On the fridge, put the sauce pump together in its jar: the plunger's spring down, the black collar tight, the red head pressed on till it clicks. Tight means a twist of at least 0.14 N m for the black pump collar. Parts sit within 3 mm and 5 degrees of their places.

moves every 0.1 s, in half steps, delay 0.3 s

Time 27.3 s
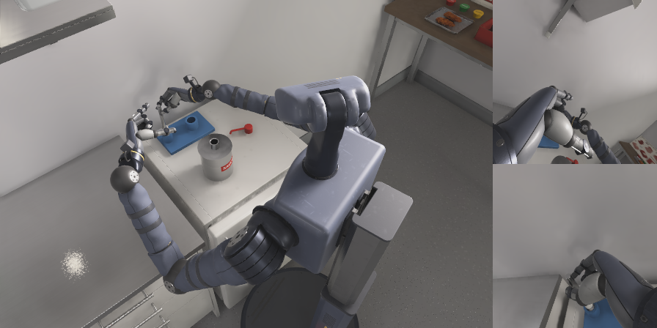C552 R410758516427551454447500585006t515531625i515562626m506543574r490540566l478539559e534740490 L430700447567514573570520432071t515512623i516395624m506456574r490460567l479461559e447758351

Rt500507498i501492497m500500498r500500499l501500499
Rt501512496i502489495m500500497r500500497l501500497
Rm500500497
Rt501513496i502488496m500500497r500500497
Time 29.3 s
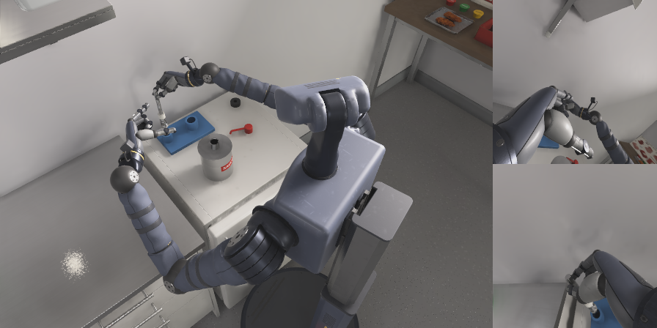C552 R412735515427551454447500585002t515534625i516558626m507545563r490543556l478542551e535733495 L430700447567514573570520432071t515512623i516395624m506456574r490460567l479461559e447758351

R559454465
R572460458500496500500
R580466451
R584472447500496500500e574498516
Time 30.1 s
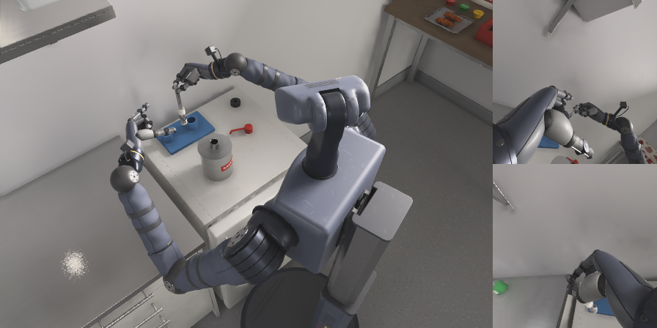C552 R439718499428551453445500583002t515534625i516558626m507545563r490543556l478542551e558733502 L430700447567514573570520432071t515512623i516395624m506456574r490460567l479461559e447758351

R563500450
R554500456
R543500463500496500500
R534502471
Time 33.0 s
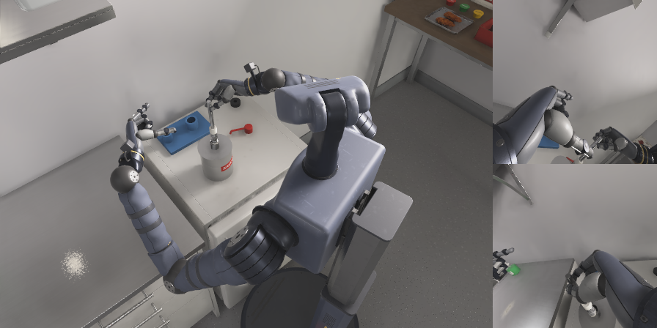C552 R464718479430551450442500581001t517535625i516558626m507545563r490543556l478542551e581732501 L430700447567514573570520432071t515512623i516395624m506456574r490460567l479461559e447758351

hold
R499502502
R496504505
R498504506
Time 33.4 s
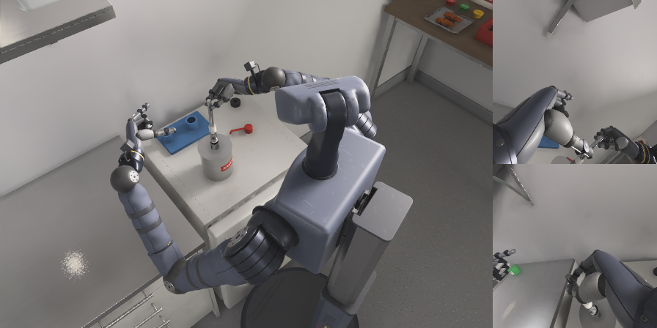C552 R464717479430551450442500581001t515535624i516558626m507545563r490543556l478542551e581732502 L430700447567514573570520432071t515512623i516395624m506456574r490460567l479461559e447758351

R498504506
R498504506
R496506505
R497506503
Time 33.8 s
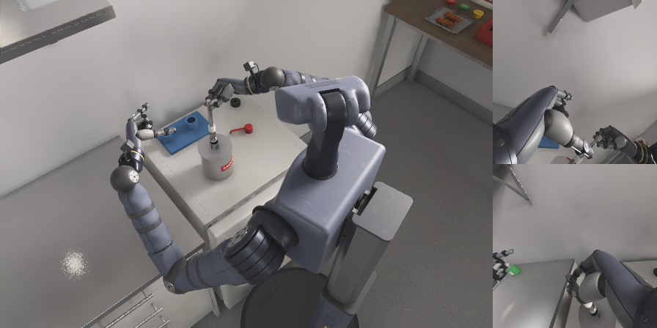C552 R464718480430551450442500581001t515535624i516558626m507545563r490543556l478542551e581732501 L430700447567514573570520432071t515512623i516395624m506456574r490460567l479461559e447758351

R500508500
R501508498
R501508498
R500508500
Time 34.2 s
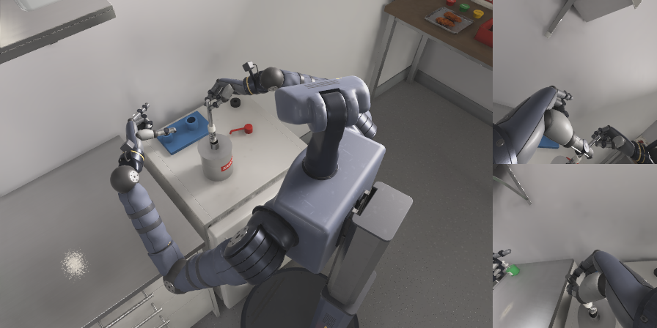C552 R463720481430551450442500581001t515535624i516558626m507545563r490543556l478542551e581732501 L430700447567514573570520432071t515512623i516395624m506456574r490460567l479461559e447758351

hold
hold
R499498502
R499492502
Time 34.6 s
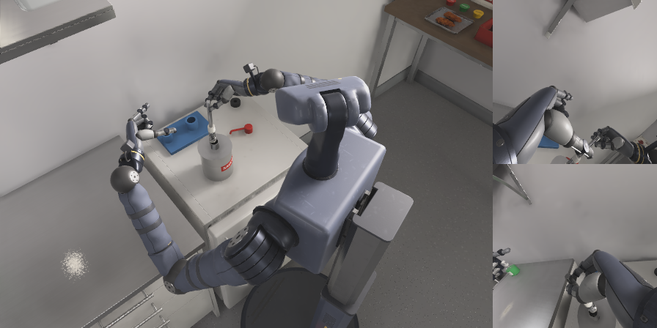C552 R463720480430551450442500581001t516535624i516558626m507545563r490543556l478542551e582733501 L430700447567514573570520432071t515512623i516395624m506456574r490460567l479461559e447758351

R500486500
R501484498
R501488498
hold
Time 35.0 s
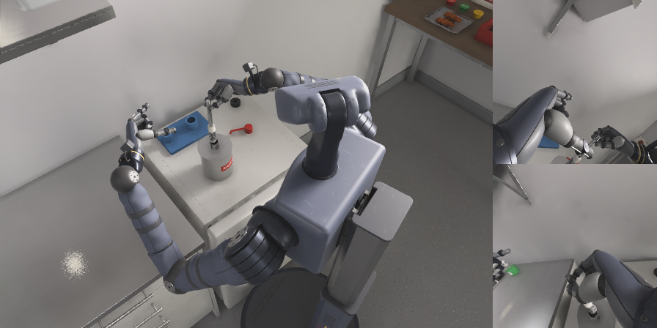C552 R463718481430551450442500581001t516535624i516558626m507545563r490543556l478542551e581732501 L430700447567514573570519432071t515512623i516395624m506456574r490460567l479461559e447758351

hold
hold
R503502497
R503504493
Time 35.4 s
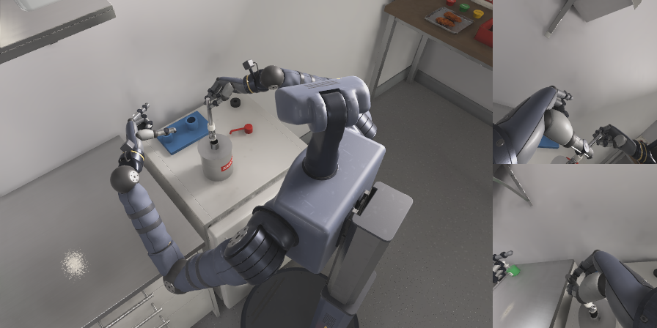C552 R463717480430551450442500581001t516535624i516558626m507545563r490543556l478542551e580732502 L430700447567514573570520432071t515512623i516395624m506456574r490460567l479461559e447758351

R505504491
R503506493
R504508495
R501508498
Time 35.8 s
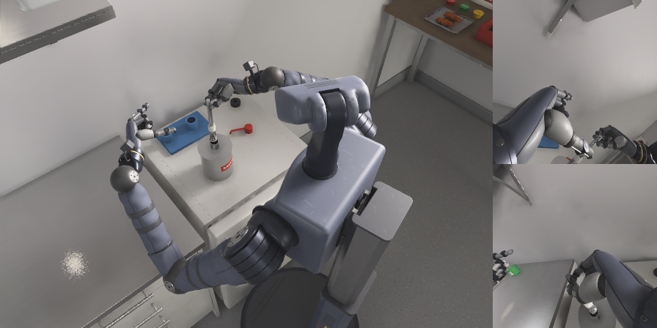C552 R464718479430551450442500581001t515535624i516558626m507545563r490543556l478542551e581732501 L430700447567514573570520432071t515512623i516395624m506456574r490460567l479461559e447758351

R500508500
R500508500t502511497
hold
hold
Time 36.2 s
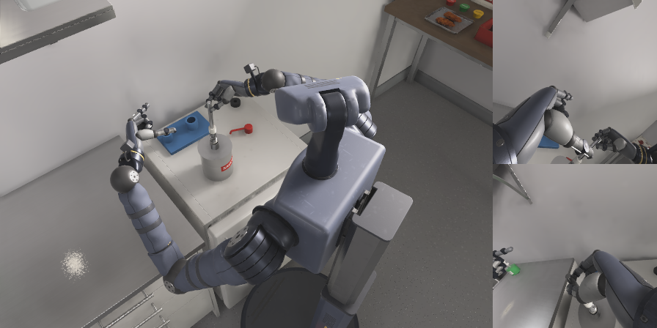C552 R464720479430551450442500581001t515535624i516558626m507545563r490543556l478542551e582733501 L430700447567514573570520432071t515512623i516395624m506456574r490460567l479461559e447758351

hold
R500510500
R500522500
R500536500
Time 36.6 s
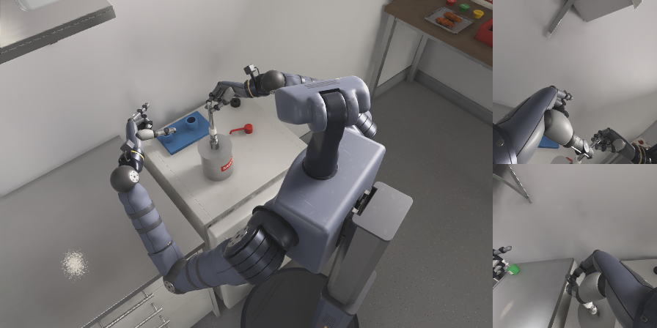C552 R464721479430551450442500581002t516534624i516558626m507545563r490543556l478542551e582733501 L430700447567514573570520432071t515512623i516395624m506456574r490460567l479461559e447758351

R500542500
R500542500
R499536502
R500530500
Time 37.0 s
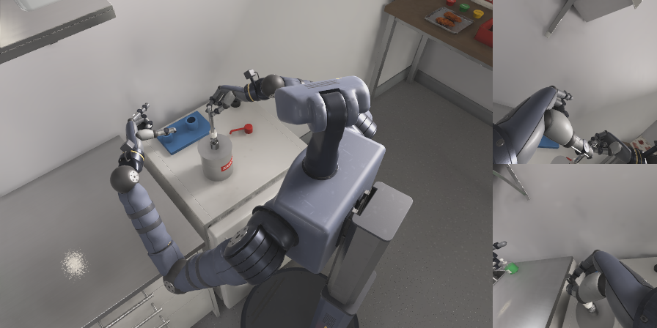C552 R464727479430551450442500581002t516534625i516558626m507545563r490543556l478542551e585736499 L430700447567514573570520432071t515512623i516395624m506456574r490460567l479461559e447758351

R500528500
R500534500
R500542500e512512489
R500554500e514514486
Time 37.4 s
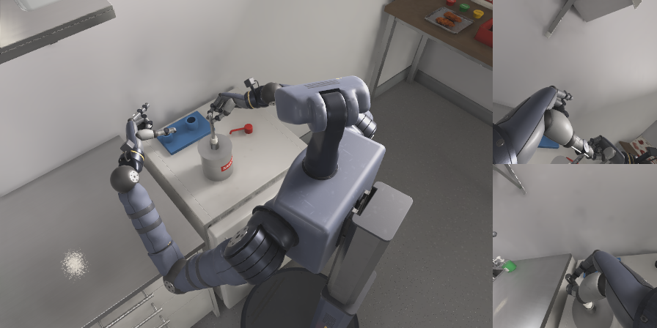C552 R464735479430551450442500581002t516534625i516558626m507545563r490543556l478542551e587738496 L430700447567514573570520432071t515512623i516395624m506456574r490460567l479461559e447758351

R500560500e514518483
R501556498e512520482
R501548498e510518485
R500538500e506514487
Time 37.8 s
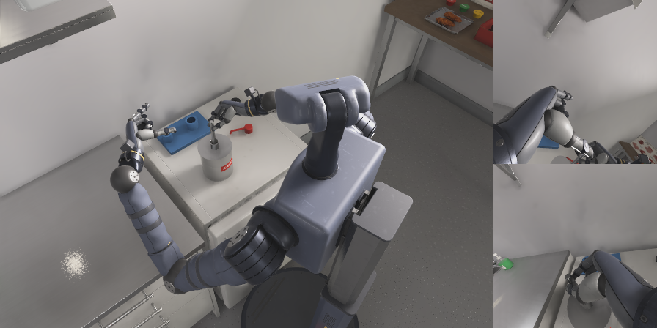C552 R464746479430551450442500581002t516535625i516558626m507545563r490543556l478542551e589741493 L430700447567514573570520432071t515512623i516395624m506456574r490460567l479461559e447758351

R500530500e504512488
R500522500e503508493
R501516498e502506494
Re501502498
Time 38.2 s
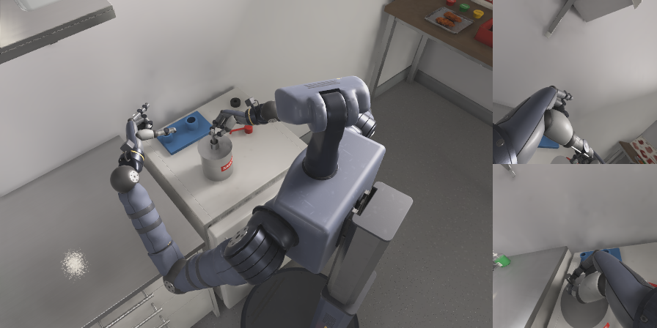C552 R464754479430551450442500581002t516535625i516558626m507545563r490543556l478542551e591745490 L430700447567514573570520432071t515512623i516395624m506456574r490460567l479461559e447758351

R500502500
hold
hold
Rt500510497i501490497
Rt499498501i500505501m499497509
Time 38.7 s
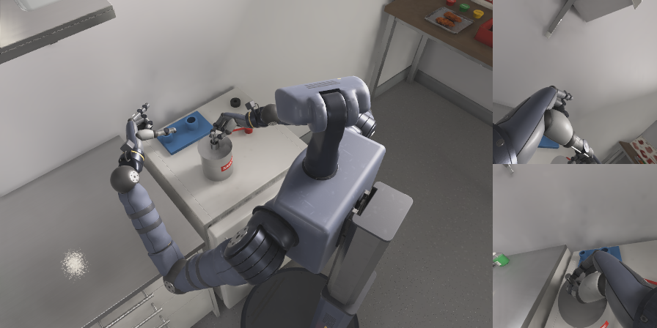C552 R464756479430551450442500581002t516535625i516558626m507545563r490543556l478542551e591745490 L430700447567514573570520432071t515512623i516395624m506456574r490460567l479461559e447759351

Rt499482503i501522503m498506539r500498502l500500501
Rt499467502i503534502m498538559r500499504l501499504
Rt500461498i505534499m499556551r500497507l501497504
Rt500471496i505523497m501552524r500499507l500499504
Rt500482496i505516496r500499505
Rm501515499r500501503l500500502
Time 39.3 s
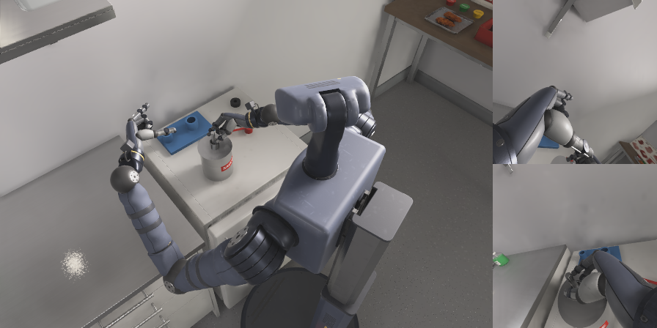C552 R464757479430551450442500581045t515512628i518584629m504561614r490542559l479541554e591745490 L430700447567514573570520432071t515512623i516395624m506456574r490460567l479461559e447759351

Rm501508499r500500502
Rl500500502
R500500503t500506502i500496500m500492500l501500502
R503500513t500511501i500490500m500488500
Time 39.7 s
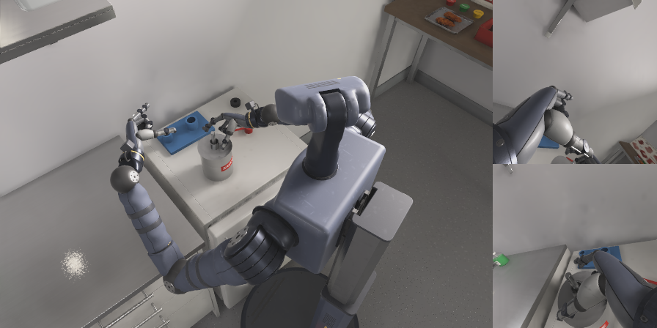C552 R464757479430551450442500581096t515488623i523602626m506603626r490541565l478540557e591745490 L430700447567514573570520432071t515512623i516395624m506456574r490460567l479461559e447759351

R502500530503500497500m500488500
R503504551506500492500t499507500m500495500
R504512572510500488500t499504500i501501499m500496500
R503518589513500480500i500501500m500498500
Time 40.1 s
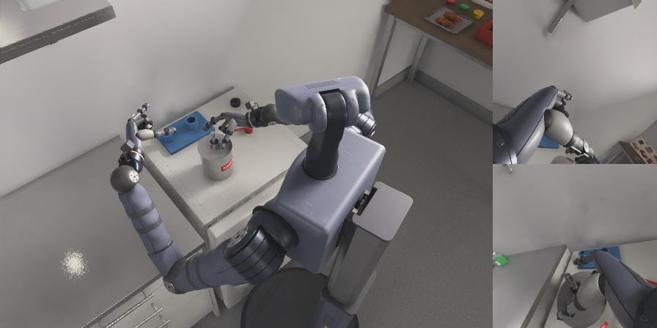C552 R464757482431552450442500581080t516498625i523592627m506595625r490540566l479539559e591743491 L430700447567514573570520432071t515512623i516395624m506456574r490460567l479461559e447759351

R502522599516498477500t500507501i500498500m500496500r500500498l500500499
R503526602520498475500t500501500i500501500m500499500r499500500l500499500
R504528601523498472500t500504500i500498500m500498500r500500499
R504528598524500470500t500498500i500501500m500501500r500500501l500500501
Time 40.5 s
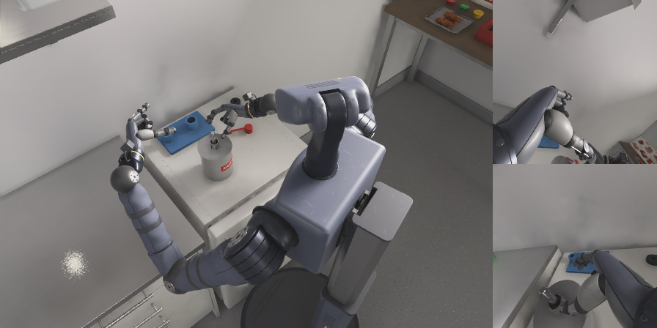C552 R465760497437563455442500581075t515501625i524592626m506592625r490540566l479540559e590734498 L430700447567514573571520432071t515512623i516395624m506456574r490460567l479461559e447759351

R506528595524500470500t500503500i500498500m500498500r500500499l500501500
R506530592522498469500t500498500i500500499m500501500r500500501l500500501
R506530592522498469500
R509532592524500470500i500501500
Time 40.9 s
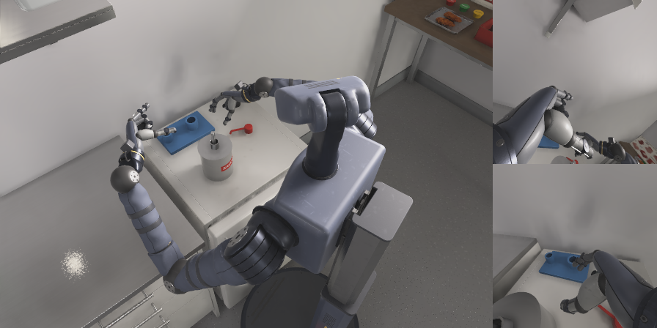C552 R466767519452581465441500581072t515504625i524591626m506590625r490540566l479539559e582730502 L430700447567514573571520432071t515512623i516395624m506456574r490460567l479461559e447759351

R513536592524500470500
R514540591523498472500
R516540592521498474500
R520542593521500474500e449492503
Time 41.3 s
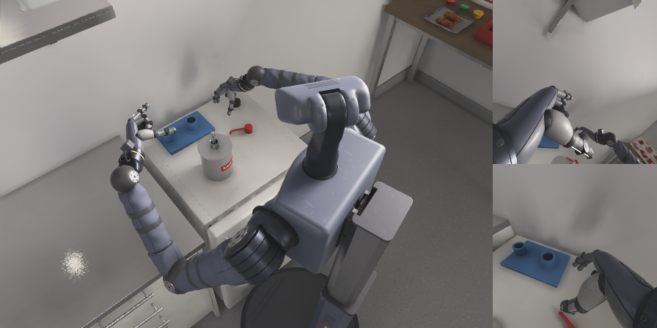C552 R469774540472594479439500580073t515503625i524592625m506591625r490540566l479539560e572729504 L430700447567514573571520432071t515512623i516395624m506456574r490460567l479461559e447759351

R524542586520500478500
R524538576515500484500
R520532558512500489500
R516522538508500493500
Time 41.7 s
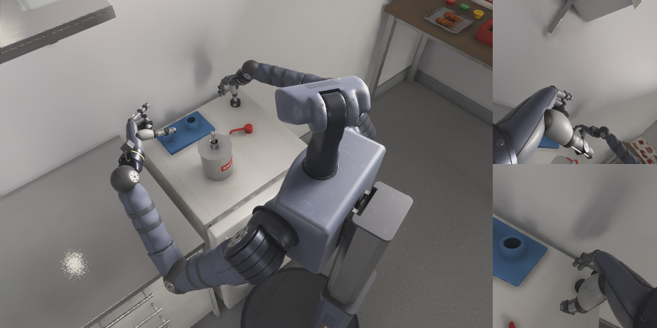C552 R474784562494600494438501579073t515503625i524592626m506591625r490540566l479539560e561728505 L430700447567514573571520432071t515512623i516395624m506456574r490460567l479461559e447758351

R511514522505500497500
hold
R500500503
hold
